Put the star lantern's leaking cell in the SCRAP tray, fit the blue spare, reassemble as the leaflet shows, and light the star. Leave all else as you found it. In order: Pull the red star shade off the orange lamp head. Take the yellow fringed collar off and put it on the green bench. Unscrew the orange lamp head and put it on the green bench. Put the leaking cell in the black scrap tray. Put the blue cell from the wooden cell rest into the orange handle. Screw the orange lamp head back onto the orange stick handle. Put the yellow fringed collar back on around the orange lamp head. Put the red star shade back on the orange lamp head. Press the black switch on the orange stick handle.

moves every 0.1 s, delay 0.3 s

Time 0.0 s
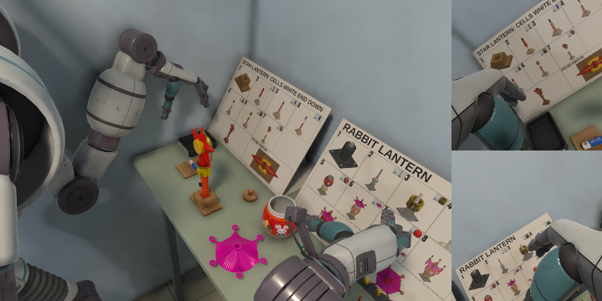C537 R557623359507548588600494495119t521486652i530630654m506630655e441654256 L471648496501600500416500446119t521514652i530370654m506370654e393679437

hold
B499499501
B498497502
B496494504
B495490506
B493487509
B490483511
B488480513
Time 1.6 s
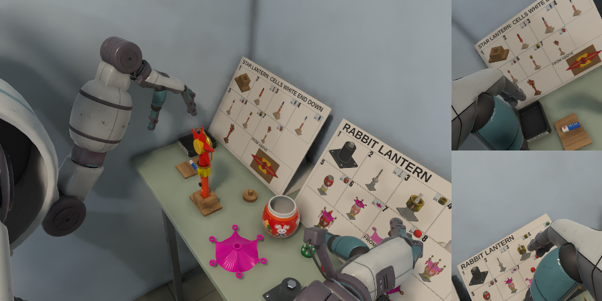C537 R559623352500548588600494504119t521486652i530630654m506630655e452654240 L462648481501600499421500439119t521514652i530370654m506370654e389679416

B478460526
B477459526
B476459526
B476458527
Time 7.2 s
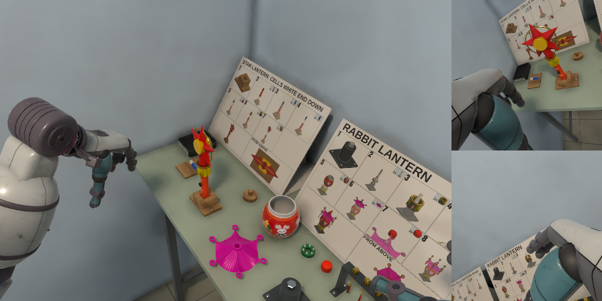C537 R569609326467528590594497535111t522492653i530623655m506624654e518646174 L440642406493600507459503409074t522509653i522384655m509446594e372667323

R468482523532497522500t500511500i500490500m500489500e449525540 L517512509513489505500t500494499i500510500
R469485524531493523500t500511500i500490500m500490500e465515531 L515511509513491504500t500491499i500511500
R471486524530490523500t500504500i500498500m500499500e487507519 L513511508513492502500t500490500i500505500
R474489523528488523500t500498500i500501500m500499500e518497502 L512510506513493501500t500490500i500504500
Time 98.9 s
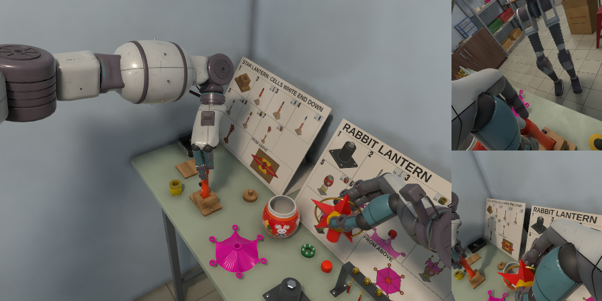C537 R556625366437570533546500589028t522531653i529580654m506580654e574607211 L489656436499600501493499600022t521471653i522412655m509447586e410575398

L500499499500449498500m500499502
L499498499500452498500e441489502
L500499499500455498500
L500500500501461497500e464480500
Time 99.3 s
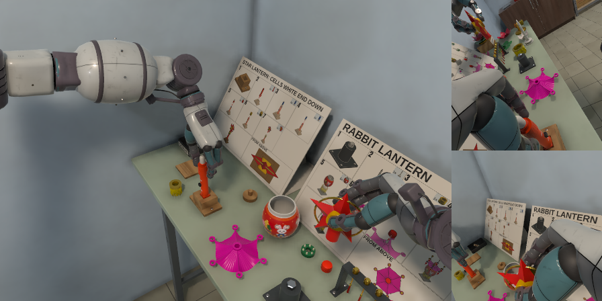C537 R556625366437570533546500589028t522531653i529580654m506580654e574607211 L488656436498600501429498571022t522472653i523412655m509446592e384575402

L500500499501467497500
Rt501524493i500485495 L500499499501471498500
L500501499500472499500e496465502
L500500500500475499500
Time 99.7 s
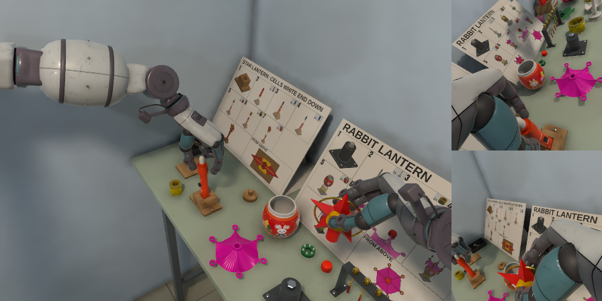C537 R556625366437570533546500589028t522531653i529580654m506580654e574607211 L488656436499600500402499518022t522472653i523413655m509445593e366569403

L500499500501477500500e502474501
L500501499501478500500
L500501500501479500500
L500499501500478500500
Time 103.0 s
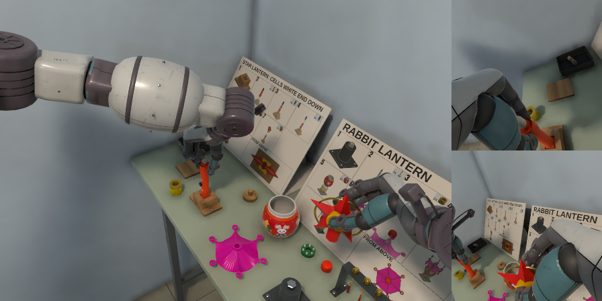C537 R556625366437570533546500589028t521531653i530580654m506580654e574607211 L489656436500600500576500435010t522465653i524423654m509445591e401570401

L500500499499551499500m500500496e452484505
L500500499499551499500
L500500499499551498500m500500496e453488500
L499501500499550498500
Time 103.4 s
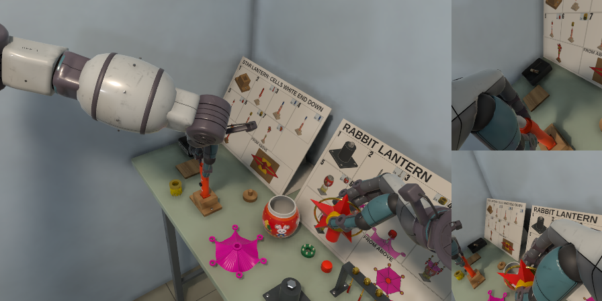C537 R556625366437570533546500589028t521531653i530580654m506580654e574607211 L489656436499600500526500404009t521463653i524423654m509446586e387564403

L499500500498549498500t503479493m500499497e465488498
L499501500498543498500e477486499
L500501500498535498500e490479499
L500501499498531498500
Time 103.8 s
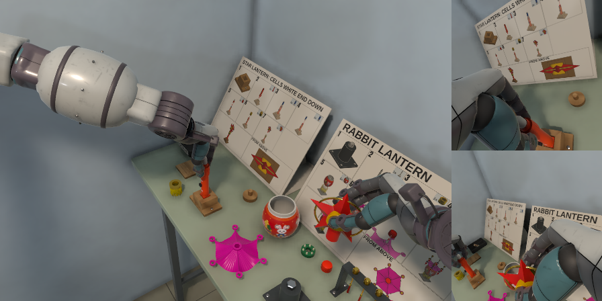C537 R556624366437570533546500589028t521531653i530580654m506580654e574607211 L489656436498600501456500410009t521463653i523423654m509446581e369558404

Rt504524494 L500501500498528499500e503482500
L499501501499524499500
L500501501499521499500
L500501501499521500500e494520500
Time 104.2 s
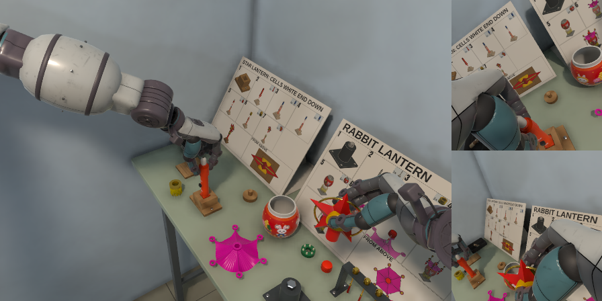C537 R556624366437570533546500589028t521531653i530580654m506580654e574606211 L489656436499600501416500446009t521463653i523423654m509445580e364551404

L500501500498521500500
L499501500498523500500
L499500500499525499500
L500501500499526499500
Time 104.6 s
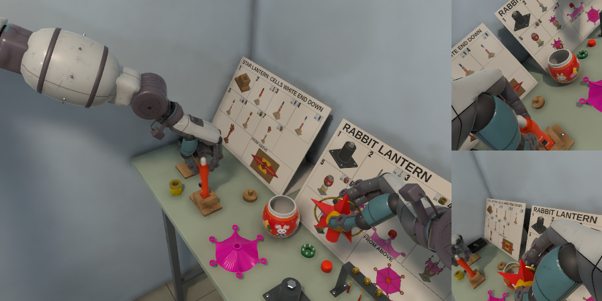C537 R556625366437570533546500589028t522532653i530580654m506580654e574607211 L489656436500600502403500476009t521463653i523423654m509445580e364551404

L500501501500528500500
L501501500500534501500e524523499
L501501500500540501500
L501501501499545500500e547516499
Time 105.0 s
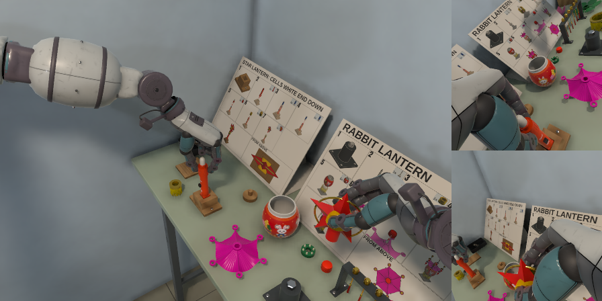C537 R556625366437571533546500589028t522532653i530580654m506580654e574607211 L488656436500600501401500510009t521463653i523423655m509445580e363565403

L501501501499549501500
L501500501500551501500
L501501500500551502500e570502492
L501500500500550502500
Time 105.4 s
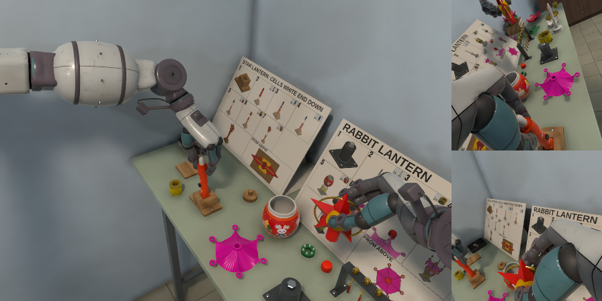C537 R556625366437571533546500589028t522532653i530580654m506580654e574607211 L488656436501600501420500560009t521463652i523423655m509445580e375574403

L501500500500550502500e570495485
L501500500501545502500
L501500501501537503500
L499501500501524503500
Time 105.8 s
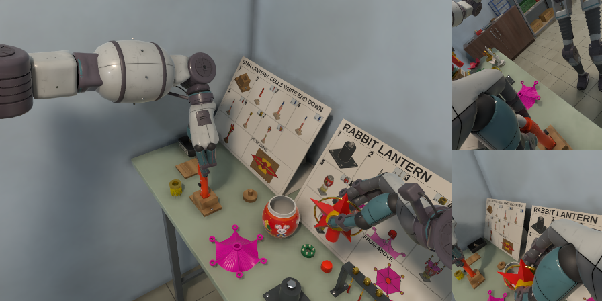C537 R556625366437571533546500589028t522532653i530580654m506580654e574607211 L489657436503600500480501598009t521463652i523422655m509445580e400576400

hold
hold
L500500501t504479494i504522492m500500499
hold
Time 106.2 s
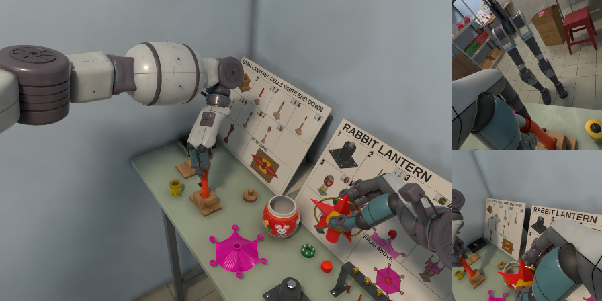C537 R556625366437570533546500589028t522532653i530580654m506580654e574607211 L489657436502600498532501595009t521463652i523422655m509445580e418575395

hold
Lt501489497i501511497
Rt502524493 Lt499500500i499500500m500500501
Li500499500
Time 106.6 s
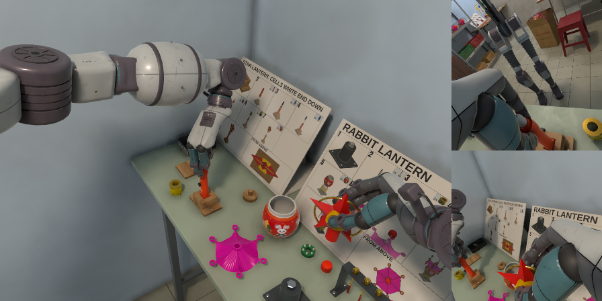C537 R556625366437570533546500589028t522532653i530580654m506580654e574607211 L489657436501600499533500594009t522463653i524423655m509445579e418575395

Lt500500499
L500500500500499500500t501500500i500500499
L500500500500497500500t501501500i500499500
L500500500500487500500t500505500i499495500
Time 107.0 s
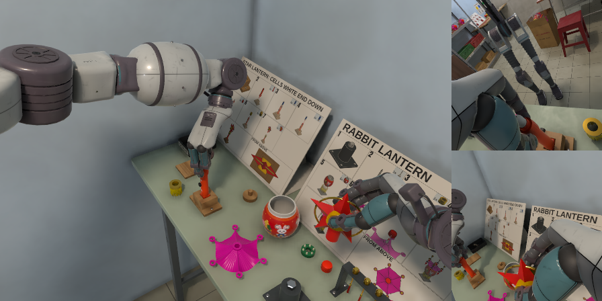C537 R556625366437570533546500589028t522532653i530580654m506580654e574607211 L489657436500600500533500594012t521465653i523421655m509445579e419575395

L499500500500475500500t500507500i499492500m500501506e477500508
L498501501501463500500t500505500i499494500m500502509
L498500501501454500500m500501509
L498500500500450499500m500500506e435502514
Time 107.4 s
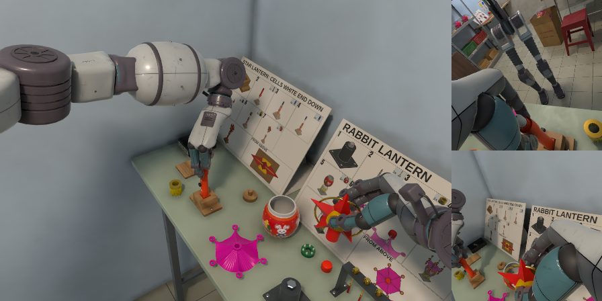C537 R556625366437570533546500589028t522532653i530580654m506580654e574607211 L489656436500600500526500597015t521467653i523418655m509445580e417575395

L499500500500449498500t500500501
L500498500500449498500m500499503e431495508
L499500499499449498500
L499499499500452498500e442488503
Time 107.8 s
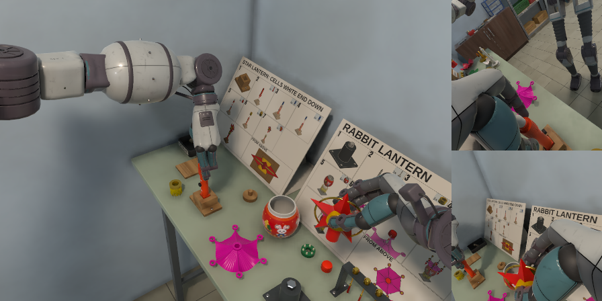C537 R556625366437570533546500589028t522532653i530580654m506580654e574607211 L489657436498600501467498594022t521472653i522412655m509446590e398576400

L499499499500455498500
L500499499500461498500e464478500
L500499499500467498500
L500499499501471498500
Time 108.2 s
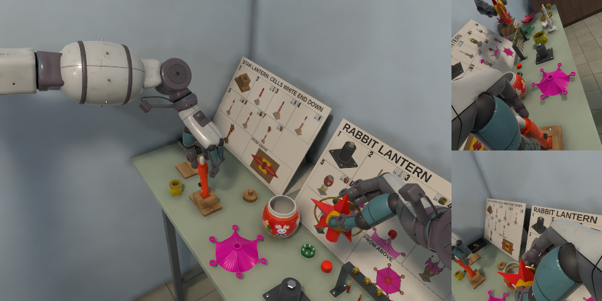C537 R556625366437570533546500589028t522532653i530580654m506580654e574607211 L488657436498600501414498550022t521472654i522412655m509445593e373572403

L500501499501472499500e495464502
L500501500501475499500e505458502
L500499500501478500500
L499500500501479500500e504480500
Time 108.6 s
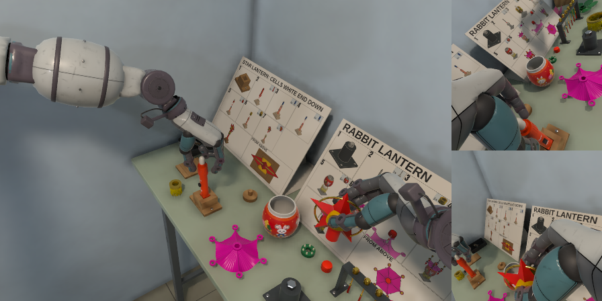C537 R556625366437570533546500589028t522532653i530580654m506580654e574607211 L488657436499600500400499503022t521472654i522412655m509445593e363563403

L500500500500479500500
L499501500500479500500
L500499501501476500500m499500500
L500500500501472500500
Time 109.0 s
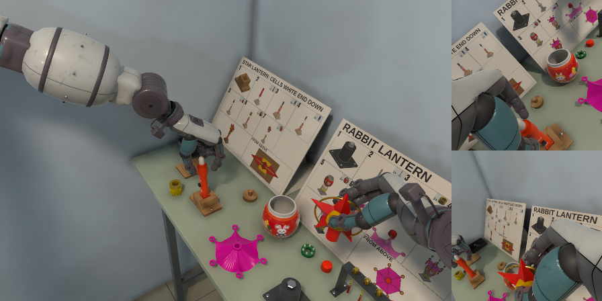C537 R556625366437570533546500589028t522532653i530580654m506580654e574607211 L489656436499600500405500470022t521472654i522412655m509445593e365549404

L501500500501470500500
L500499501501465501500
L500500501501457501500e521514501
L500500500502451501500
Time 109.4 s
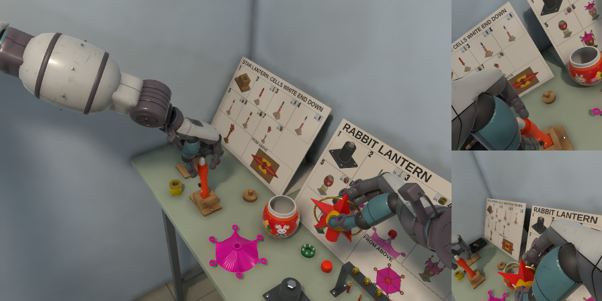C537 R556625366437571533546500589028t522532653i530580654m506580654e574607211 L488657436500600499420499439022t521472654i522412655m508445593e365551404

L501500500502449502500e542511501
L501501500501449502500
L501500500501449502500e550513498
L500500500500449503500
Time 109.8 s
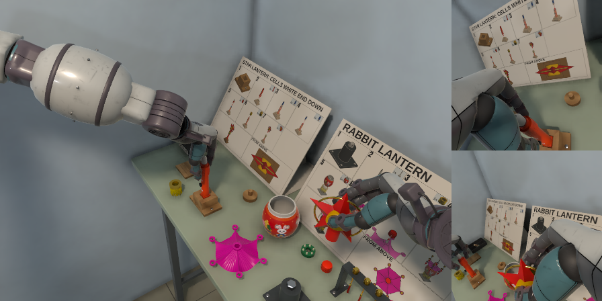C537 R556624366437571533546500589028t522532653i530580654m506580654e574607211 L488656436501600499475500403022t521472654i522412655m508445593e375559404

L500500500500449503500e550516493
L500501499500454503500
L500500499500462503500
L500501498499475502500e524509493
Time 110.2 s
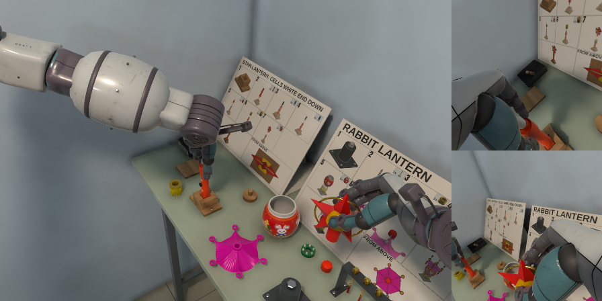C537 R556625366437571533546500589028t522532653i530580654m506580654e574607211 L489656437502600500538499407022t521472654i522412655m508445593e389563403

hold
hold
L498501499500500501500
hold
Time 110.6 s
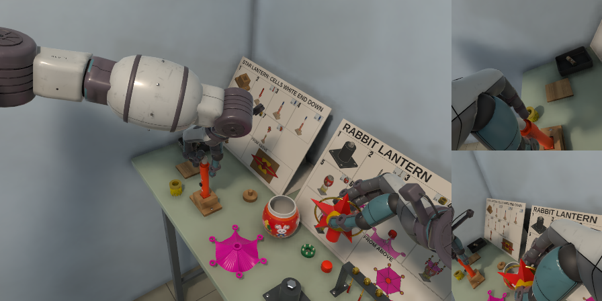C537 R556625366437570533546500589028t522532653i530580654m506580654e574606211 L489657436501600500581499441022t521472654i522412655m508445593e403569400

hold
Lt500496500i500503500
Lt500493500i500506500
L500500500500501500500t500490500i501509500
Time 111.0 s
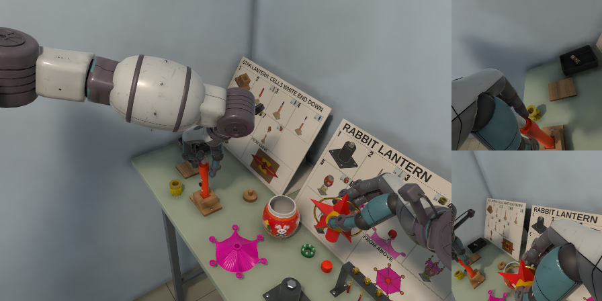C537 R556625366437570533546500589028t522532653i530580654m506580654e574607211 L488656436500600500581500442022t521472654i522412655m508445593e403569400

Lt500495500i501510500
Lt500495500i501505500
L500500500500503500500t500495498i500504498
L500500500500512500500t502485496i502511496m501500497
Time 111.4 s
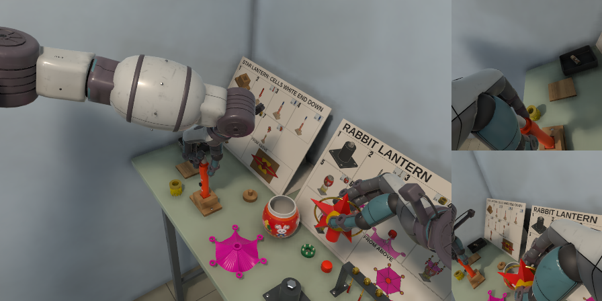C537 R556625366437570533546500589028t522532653i530580654m506580654e574607211 L488657436500600500581500441011t521464654i523419655m508445593e403569400

L500500500500524500500t502479493i503519494m501501496
L499500500500536500500t502478493i503521493m500500496e470485507
L500500499499545499500i503522493m500500496
L499500499499549499500t502479493m500500496e456482507
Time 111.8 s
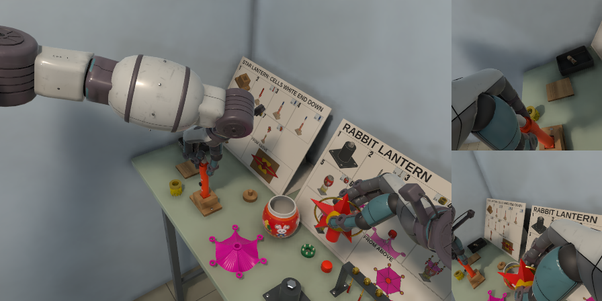C537 R556625366437570533546500589028t522532653i530580654m506580654e574607211 L489657436500600500576500436010t522463653i523421654m508445592e402568401

L499500499499550499500m500500496
L500500500499550498500m500500496e452486503
L500501499499550498500
L500500499499550498500m500500496e458489500
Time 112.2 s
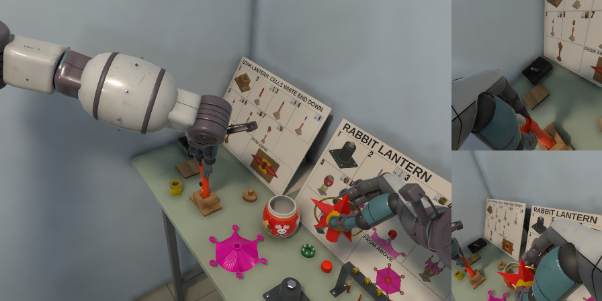C537 R556625366437570533546500589028t522532653i530580654m506580654e574607211 L488657436499600500528500404008t521462653i523421654m509446586e388562403

L499501499499549498500
L499500500499543498500e475487498
L499501500498537498500t503479493m500499498
L500501499498533499500e500476499
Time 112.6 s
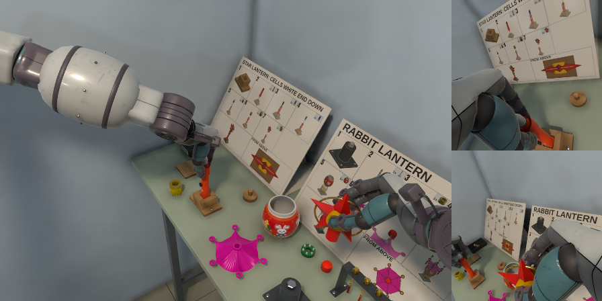C537 R556625366437570533546500589028t522532653i530580654m506580654e574607211 L489657436498600501451500413008t521462653i523421654m509445581e368556404

L500502500498528499500
L500500500498523499500
L500501501499520499500
Rt501524493 L500501501499519500500e494516500
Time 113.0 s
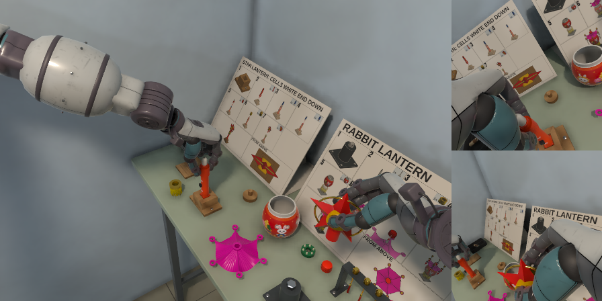C537 R556625366437571533546500589028t522532653i530580654m506580654e574607211 L488657436499600501417500445008t521461653i523421654m509445579e365550404

L500501500499520500500e487534500
L499501500499522500500e486544499
L499500500499525500500
L500500500499526500500
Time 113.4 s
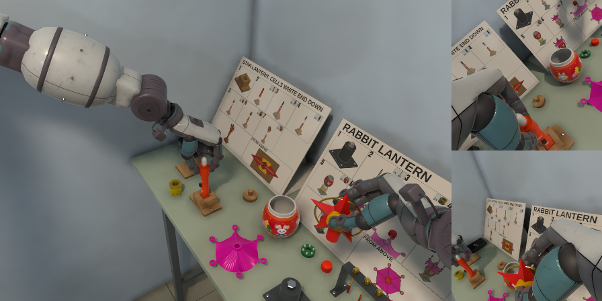C537 R556625366437570533546500589028t522532653i530580654m506580654e574607211 L489657436500600501403500476009t521461653i523421654m509444579e364553404

L500500500499528500500
L500501500499533500500
L500501500499538500500e530522499
L501501501499543500500
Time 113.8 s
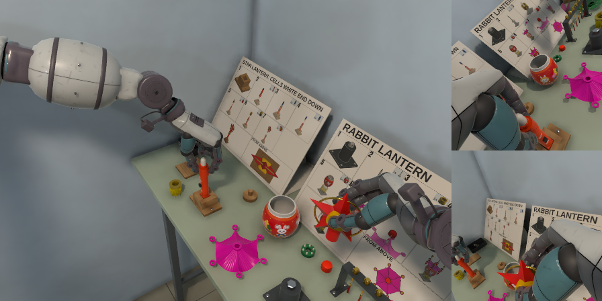C537 R556625366437571533546500589028t521532653i530580654m506580655e574607211 L488657436500600501400500506009t521461653i523421654m509444579e363565403

L501500501500547501500e555511498
L501501500500549501500
L501500500500550501500e568501494
L501502499500550502500
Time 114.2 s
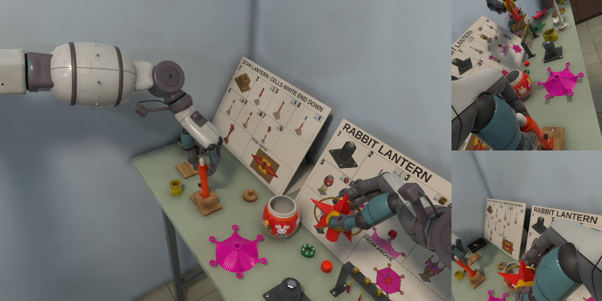C537 R555624366437571533546500589028t521532653i530580654m506580655e574607211 L488657436501600501417501555009t521461653i523421655m509444579e373574402

L501500500501550502500
L501500500500544503500e560496486
L500500501501536503500
L499500501501524503500t495480493i504523492
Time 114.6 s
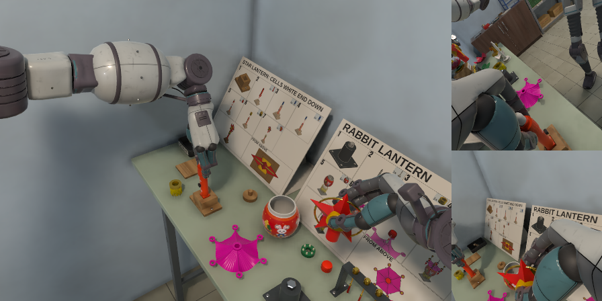C537 R556625366437571533546500589028t521532653i530580654m506580655e574607211 L489657436503600500472501596008t523461653i523421655m509444579e397576400

hold
L498500501501503502500t491481493
hold
Lt495483495i503520494
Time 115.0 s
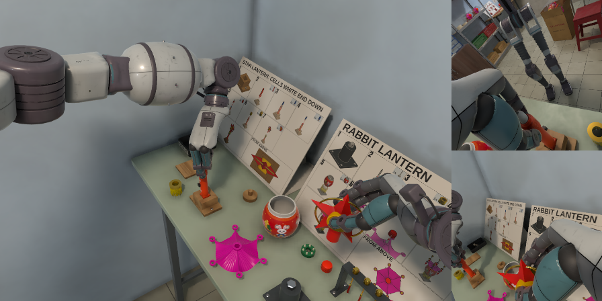C537 R556625366437570533546500589028t521532653i530580654m506580655e574607211 L489657436502600499523500597008t530461653i523421655m509444578e415576396

L499500500t497492498i501509498
Lt501500500i500499500
hold
L499501500500500500500t500500499i500499500
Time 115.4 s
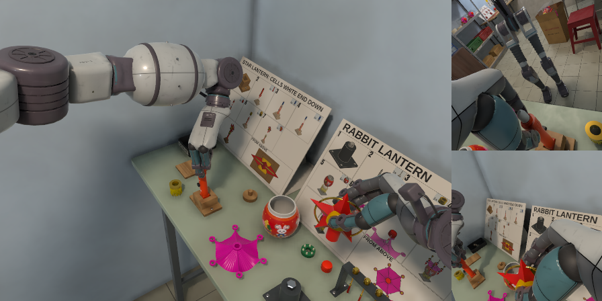C537 R556625366437570533546500589028t521532653i530580654m506580655e574607211 L489657436501600499525500597008t528461653i523421655m509444578e416576395

L499501500500499500500t499500500
Lt500501500i500498500
L500500500t499506500i499494500m500501502
L500500500500499500500t496511500i499490500m500501507
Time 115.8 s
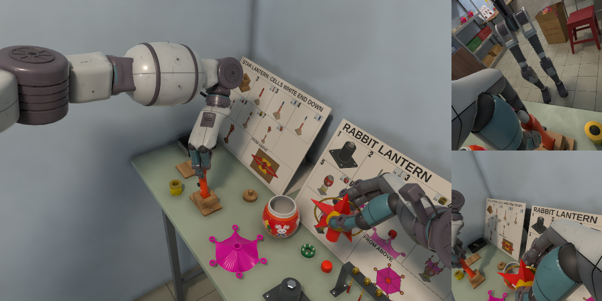C537 R556625366437570533546500589028t521532653i530580654m506580655e574607211 L489657436501600500525500597011t528463653i523419655m509444578e416576395

L500495500500493500500t495514500i499490500m500502509
Rt503524493i499485496m500492496 L500490500500484500500t495508500m500502506
L500482500501473500500m500500507e468490511
L499476500500464500500e453487514
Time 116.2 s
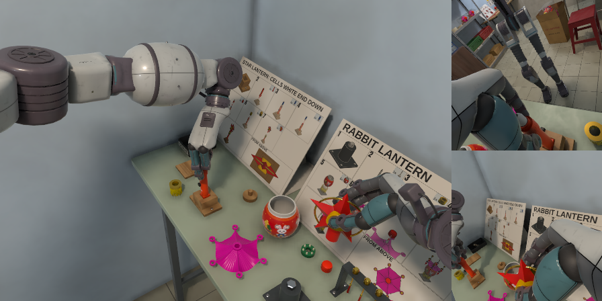C537 R556625366437570533546500589028t521532653i530580654m506580655e574607211 L489657436500600500523500597020t526469653i522413655m509446581e416576396

L498470500500457500500e441486515
L498471500500454499500m500499502e434488513
L496475502500453498500e431487509
L492480504500453498500e431487505
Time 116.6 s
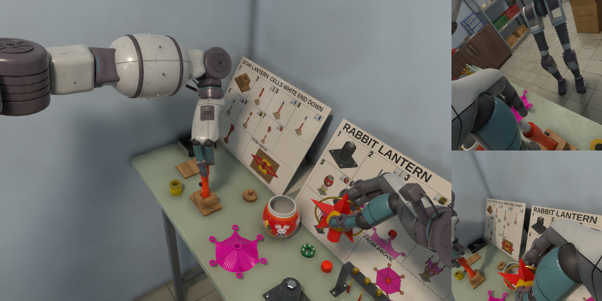C537 R556624366437570533546500589028t522532653i529580655m506580654e574607211 L489651436499600501489499599030t522477653i522407655m509447591e404572400

L486490506499453498500e432489501
L481496508500454498500e434488498
L479501509500455498500e441485495
L480502508500458498500e450481494
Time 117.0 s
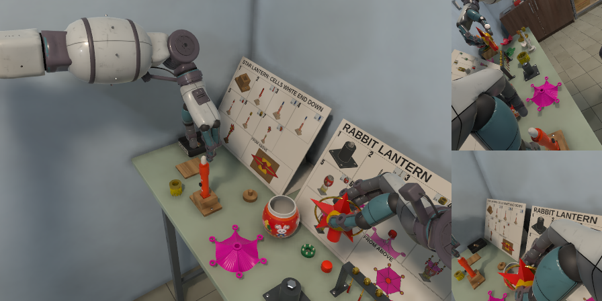C537 R556625366437570533546500589028t522532653i529580655m506580654e574607211 L487641437498600501431498572031t521477653i522407655m509446593e378566404

L482502508500461498500e461477493
L484503507501466499500
L486502507501470499500
L486504506500471498500
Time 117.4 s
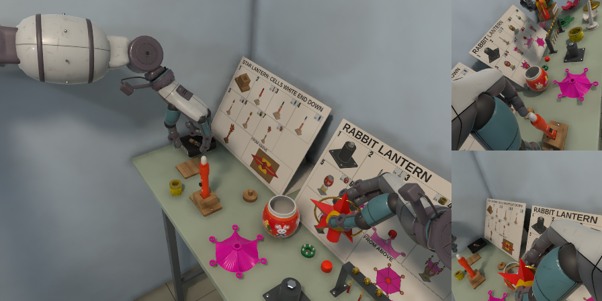C537 R555625366437570533546500589028t522532653i529580655m506580654e574607211 L478640441499600500401499510031t521477653i522407655m509446593e352557402

L486506506499471497500
L486506506499471497500e481507495
L485509505498470496500e478525494
L484515506497467493500e476531492
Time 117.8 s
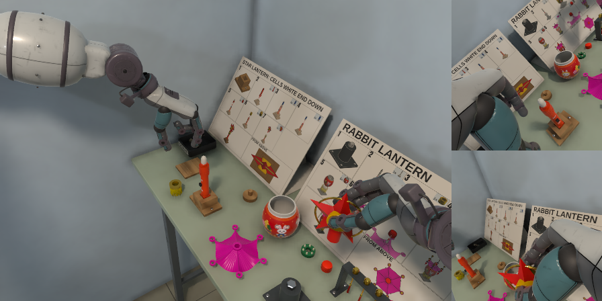C537 R556625366437570533546500589028t522532653i529580655m506580654e574607211 L472642444501600499406501466031t521477653i522407655m509446593e345549400

L484517506496466489500
L485525504494466484500
L485533502492467479500
L486536501492470477500
